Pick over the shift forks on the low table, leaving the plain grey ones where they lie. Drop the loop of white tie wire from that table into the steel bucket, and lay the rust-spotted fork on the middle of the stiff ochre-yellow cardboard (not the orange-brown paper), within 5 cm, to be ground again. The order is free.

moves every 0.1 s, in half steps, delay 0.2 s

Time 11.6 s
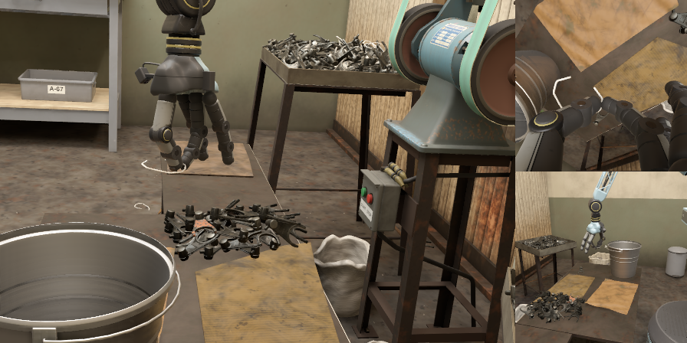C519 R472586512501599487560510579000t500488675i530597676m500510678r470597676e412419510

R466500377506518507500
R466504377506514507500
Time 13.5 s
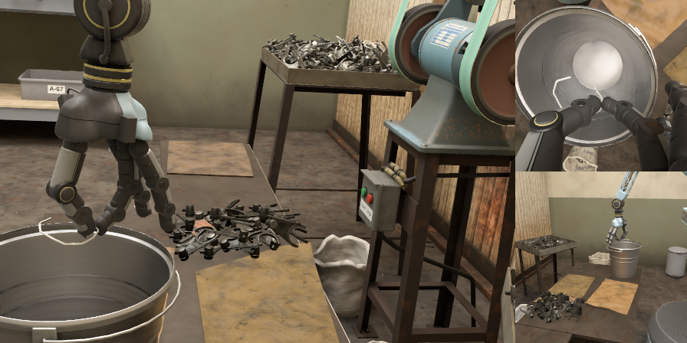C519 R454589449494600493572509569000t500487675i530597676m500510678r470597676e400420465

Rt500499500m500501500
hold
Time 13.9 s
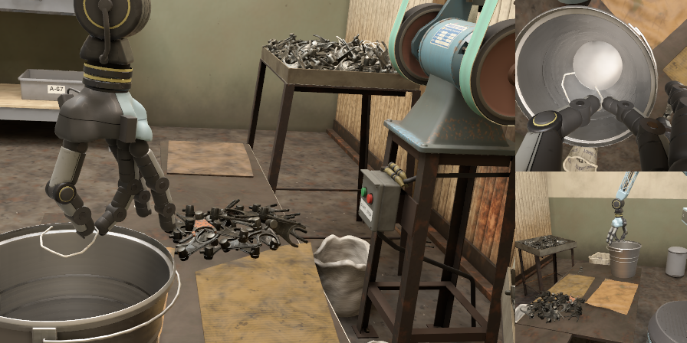C519 R454589449494600493572509569003t500486675i530597676m500512678r470597676e400420465

Ri500520487r500520487
Rt500497500i500520486m500503500r500520486
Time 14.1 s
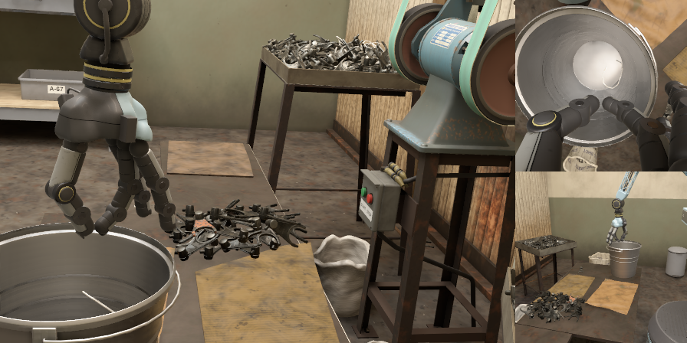C519 R454589449494600493572509569007t500484675i530598675m500514678r470598675e400420465

Ri500514489r500514489
Ri500509493r500509493
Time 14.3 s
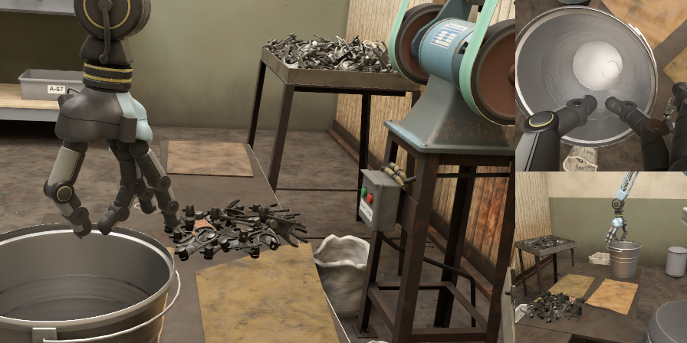C519 R454589449494600493572509569013t500481676i530612667m500517678r470612667e400420465

hold
hold
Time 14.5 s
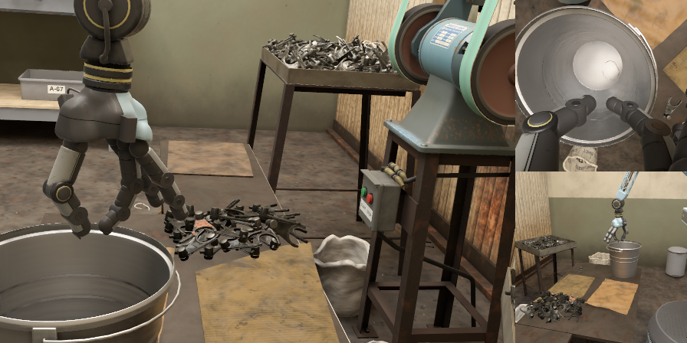C519 R454589449494600493572509569015t500480676i530620660m500518678r470620660e400420465

Ri500501499r500501499
R502498516
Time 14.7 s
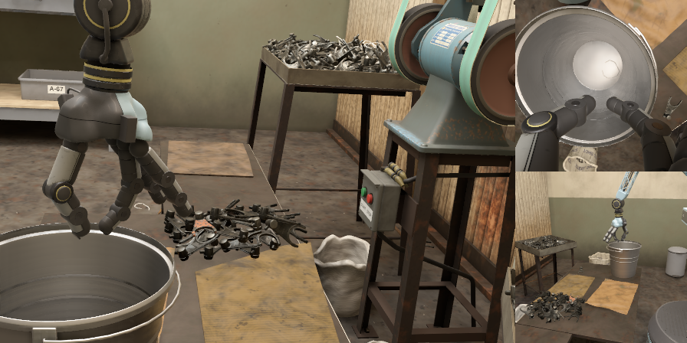C519 R454589449494600493572509569015t500480676i530624658m500518678r470624658e400420465

R505498544
R512498568
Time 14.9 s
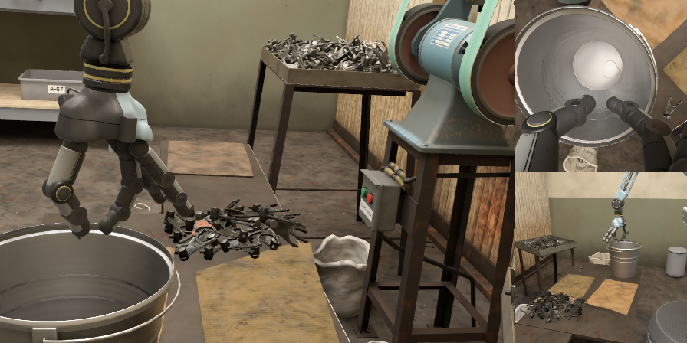C519 R454589450494600493572509569015t500480676i530624657m500518678r470624657e400420465

R515498582501502498500
R515498593502506496500
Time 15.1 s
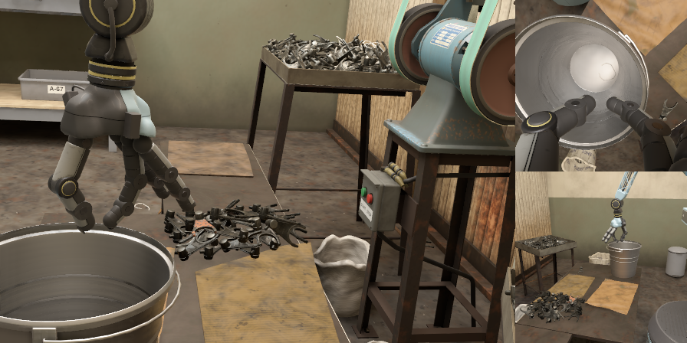C519 R456588457494600493572509569015t500480676i530625657m500518678r470625657e402419470

R514496604502510494500
R519498614503514493500
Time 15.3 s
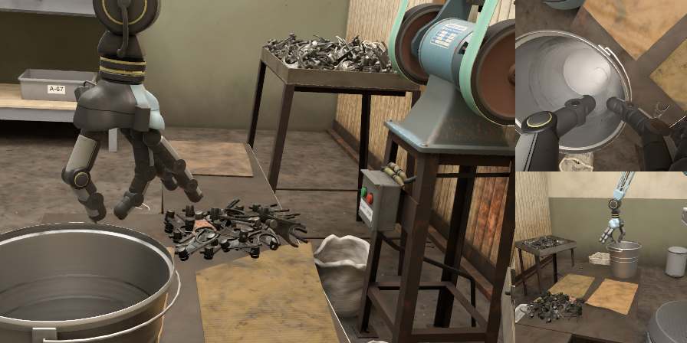C519 R457588467495600494574508567015t500480676i530625657m500518678r470625657e404418476

R517502623505518489500
R517506627505522487500
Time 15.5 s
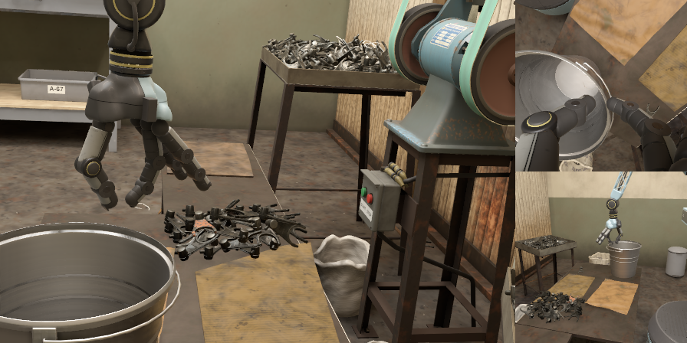C519 R459588480497600495577505563015t500480676i530625657m500518678r470625657e406417484

R515510628508526486500
R515518624508526486500
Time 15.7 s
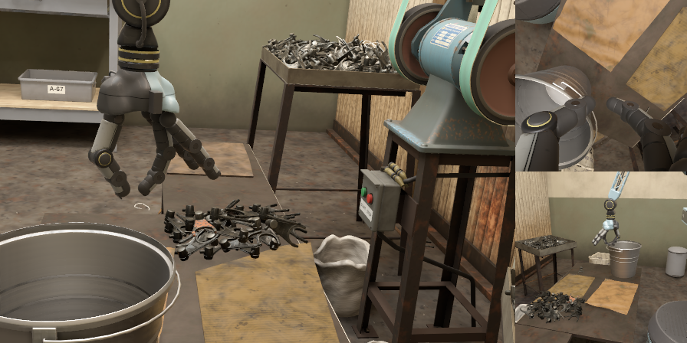C519 R461589493502600497582500557015t500480676i530625657m500518678r470625657e407416493

R511524616506526485500
R511528611506524485500
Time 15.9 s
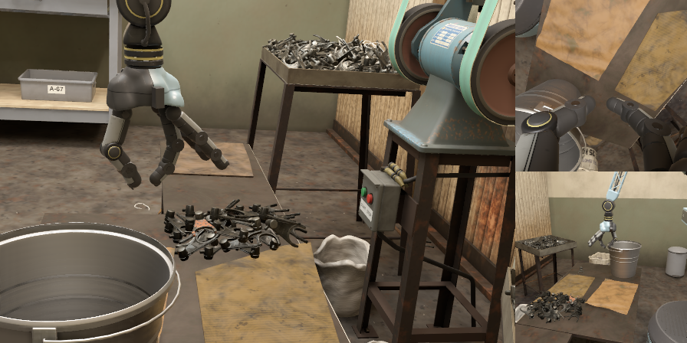C519 R462590507507600499588495548015t500480676i530625657m500518678r470625657e409416502

R509532606506524485500
R506538603506524485500
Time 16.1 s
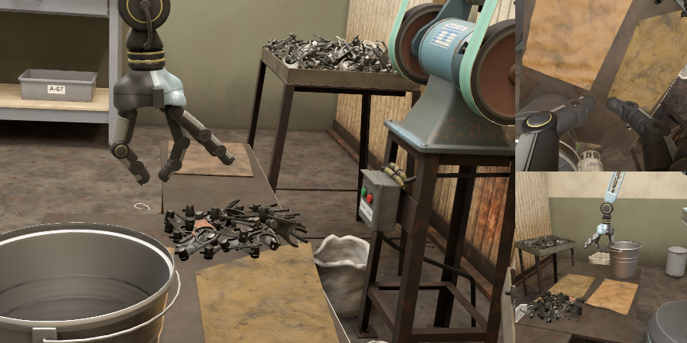C519 R464593520512599501591489539015t500480676i530625657m500518678r470625657e411418513

R504544602504524485500
R505546600504522486500
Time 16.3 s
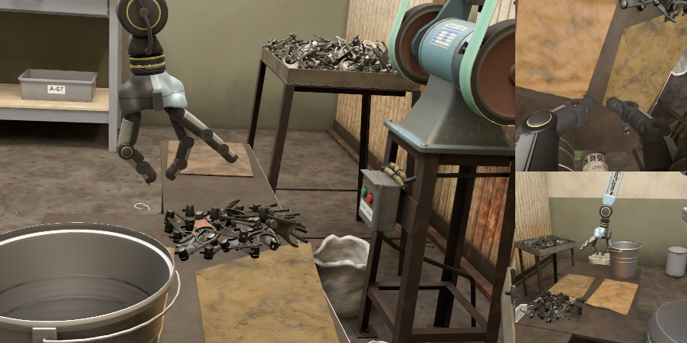C519 R465598531517599502594483530015t500480676i530625657m500518678r470625657e413421524

R505552600505522487500
R504558602505522487500
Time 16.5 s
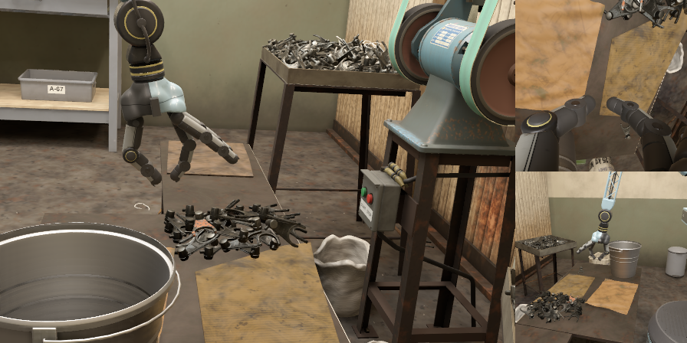C519 R465603542522598501595478521015t500480676i530625657m500518678r470625657e414425537

R503562606504522486500
R504562608504518486500
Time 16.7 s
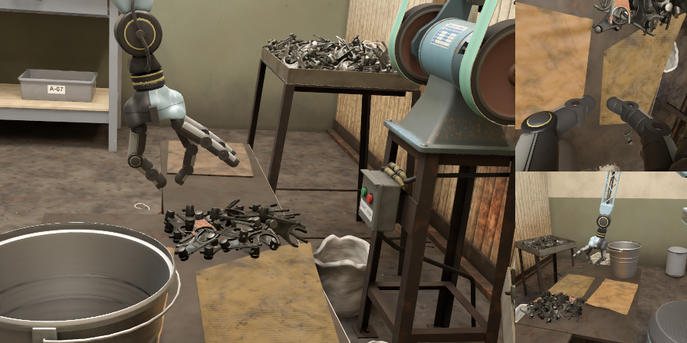C519 R466609553526596502596474512015t500480676i530625657m500518678r470625657e415431549

R503562606503514488500
R504558597503510493500
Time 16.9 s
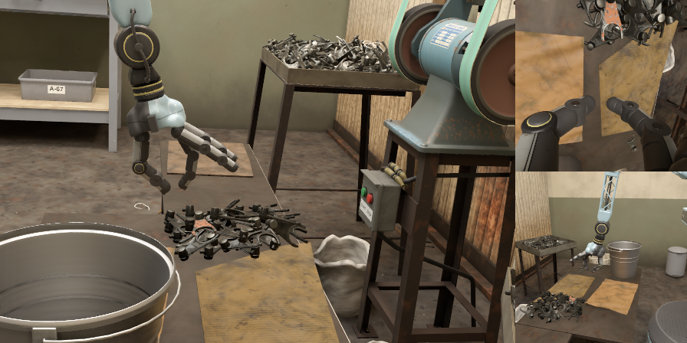C519 R466616565531595501595469504015t500480676i530625657m500518678r470625657e413438563

R505552589
R504544578
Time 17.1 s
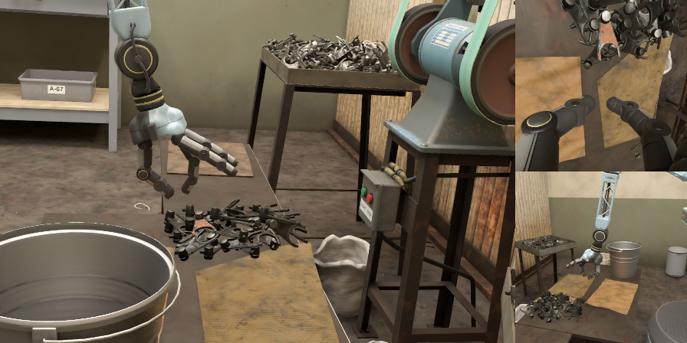C519 R466622575533594500594467500015t500480676i530625657m500518678r470625657e411446574

R503534560
R502518531
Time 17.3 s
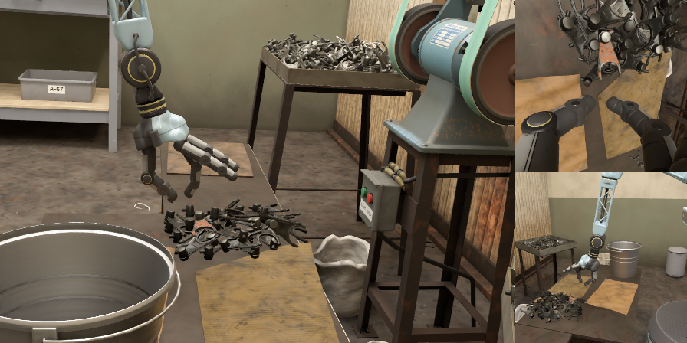C519 R467628586533594500594467500015t500480676i530625657m500518678r470625657e409452582

R499504508501500498500
hold
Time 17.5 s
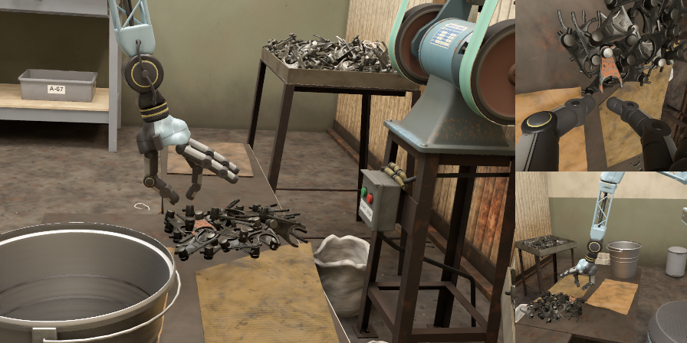C519 R467630588534594500594466500015t500480676i530625657m500518678r470625657e408455585

hold
R510520491
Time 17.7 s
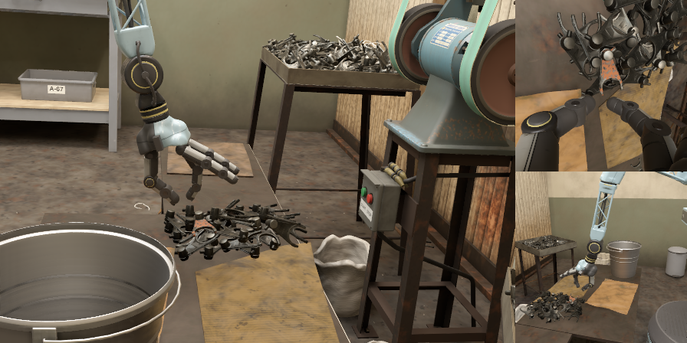C519 R467630588534594500594466499015t500480676i530625657m500518678r470625657e407454586

R517540486500498500500
R519550482498496499500
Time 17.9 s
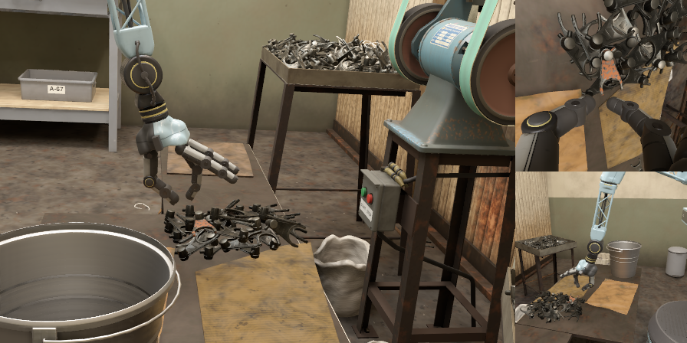C519 R468631588534594500594466499015t500480676i530625657m500518678r470625657e408456585

R519548486498496499500
R515546491
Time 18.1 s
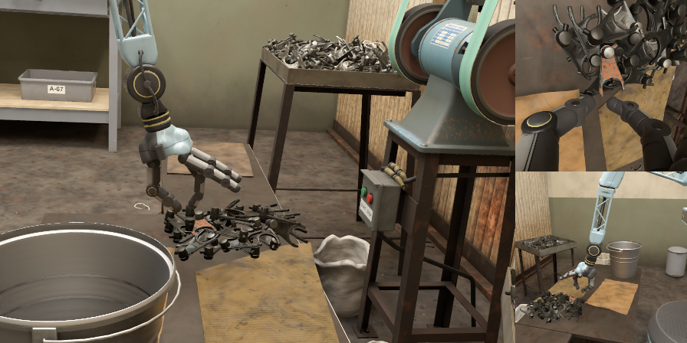C519 R470637586534594500594466501015t500480676i530625657m500518678r470625657e411461584

R515542496500498500500
R514534497
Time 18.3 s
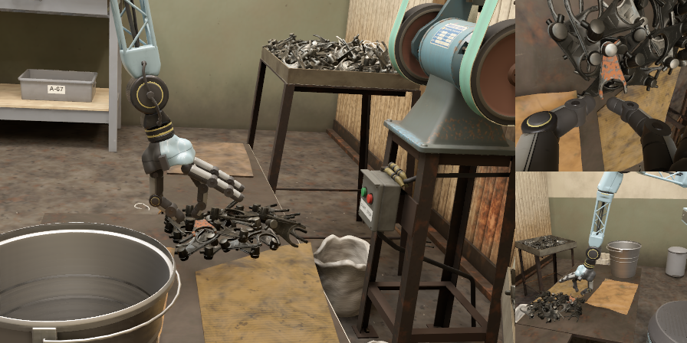C519 R471642585534594500594466502015t500480676i530625657m500518678r470625657e413466583

R512530498
R509524499
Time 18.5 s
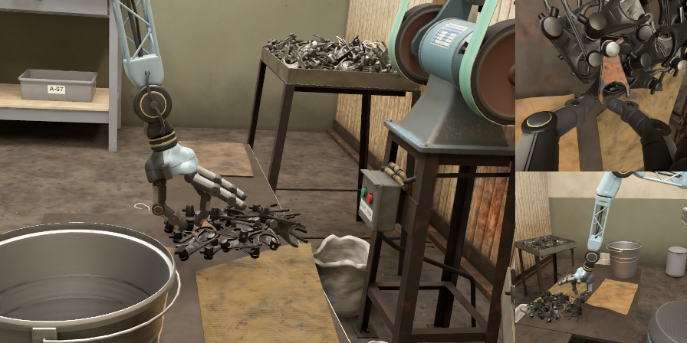C519 R473646585534594500594466503015t500480676i530625657m500518678r470625657e414470583

R504518500
R504508502
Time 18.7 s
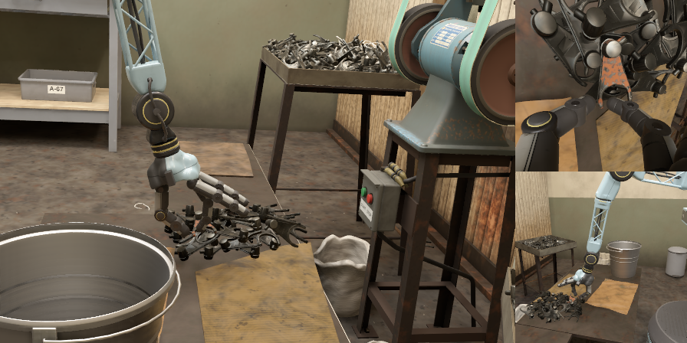C519 R474649584534594500594466503015t500480676i530625657m500518678r470625657e415473583

hold
hold
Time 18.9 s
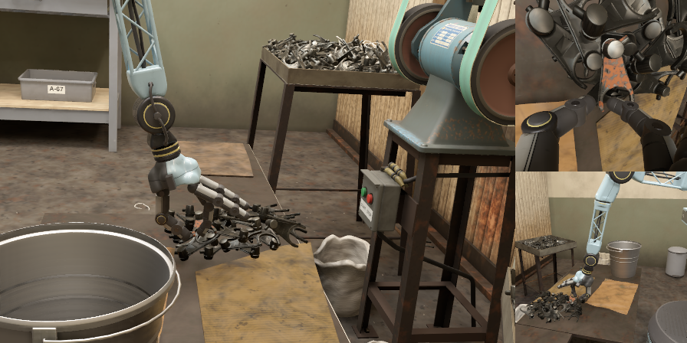C519 R474650585534594500594466502015t500480676i530625657m500518678r470625657e415475583

R501500498t500501500m500498500
Rt500504500m500495500
R500502500m500495500
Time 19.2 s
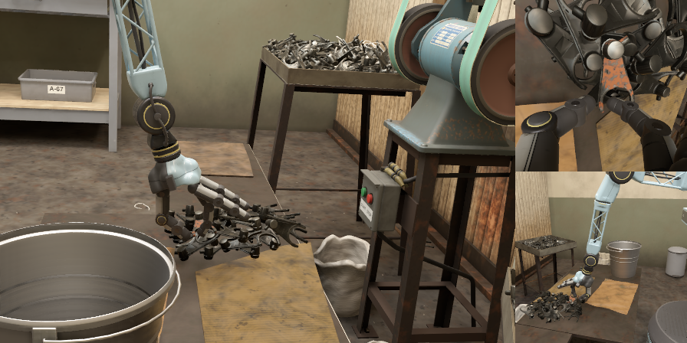C519 R475650585534594500594466502015t500480676i530625657m500518678r470625657e415475582

Rt500504500m500495500
Rt500504500m500495500
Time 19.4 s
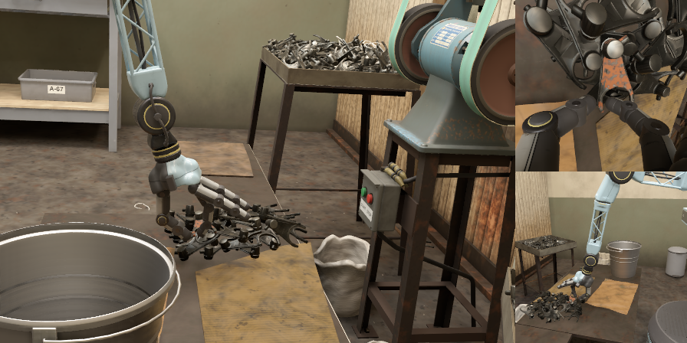C519 R475650585534594500594466502009t500482676i530625657m500514678r470625657e415475582

Rt500501500m500494500
Rt500504498i500499501m500492496r500499501
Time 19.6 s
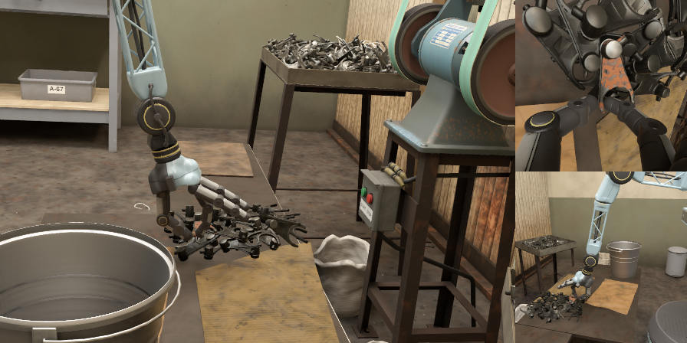C519 R475650585534594500594466502005t500484676i530625657m500512679r470625657e415475582

Rt500515493i500494505m500477487r500494505
Rt500525487i500493506m500465477r500493506
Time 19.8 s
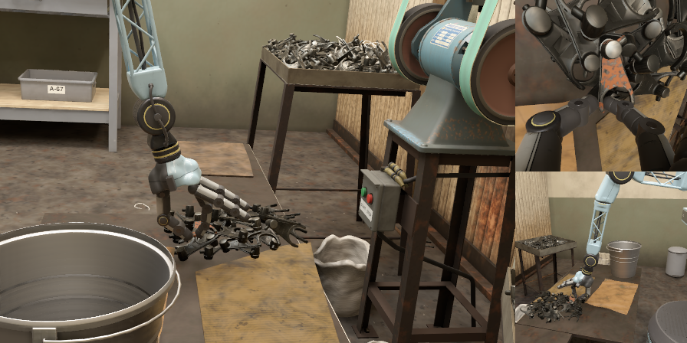C519 R475650585534594500594466502004t500484676i530625657m500511679r470625657e415475582

Rt500526486i500492506m500462476r500492506
Ri500492506r500492506
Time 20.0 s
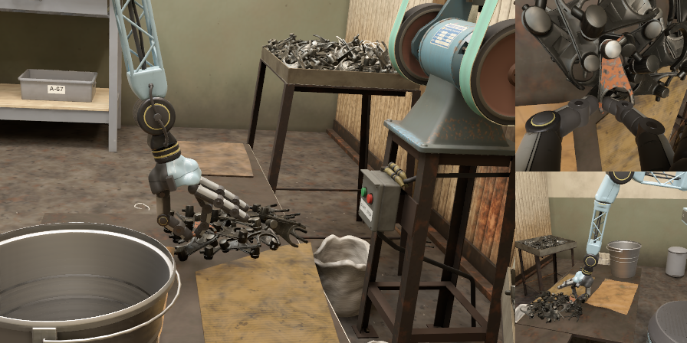C519 R475650585534594500594466503001t500485675i530620661m500509677r470620661e415475582

Ri500492506r500492506
Rt500525487i500492505r500492505
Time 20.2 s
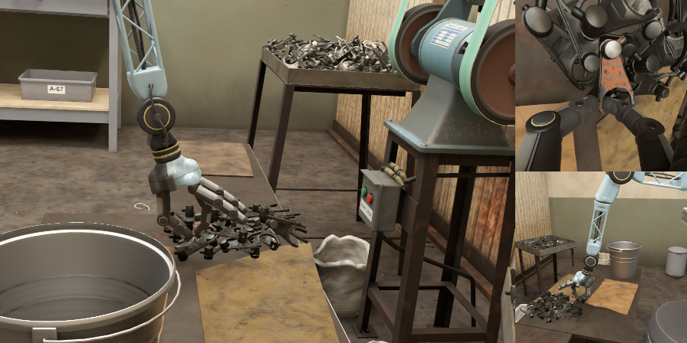C519 R474650585534594500594466503001t500486675i530615664m500509677r470615664e415475582

Ri500492505r500492505
Ri500492505r500492505
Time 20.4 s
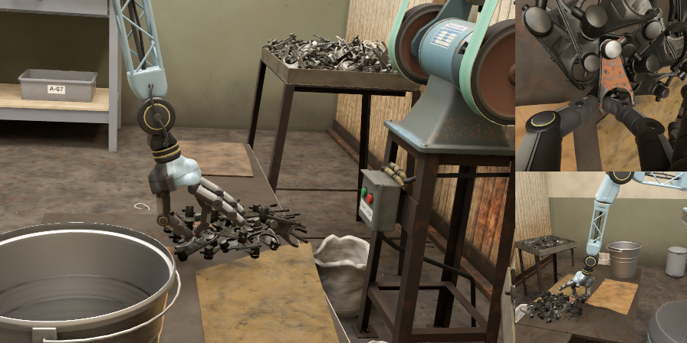C519 R475650585534594500594466503001t500486674i530609669m500509677r470609669e415475583

Ri500492505r500492505
Ri500492504r500492504
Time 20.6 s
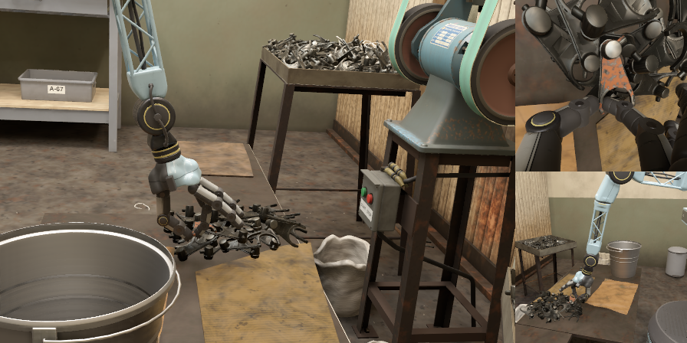C519 R475650585534594500594466503001t500486674i530606671m500509677r470606671e415475583

Ri500493503r500493503
R501498498
